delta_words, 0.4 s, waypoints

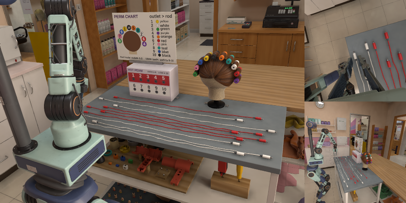R -455 623 1270, -23 97 10, 45 1 89, 22. Base. Camera 702, -3 43 90, 100 8 0

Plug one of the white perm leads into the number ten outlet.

R left 6 down 18 near 1 ccw 1 B500500500
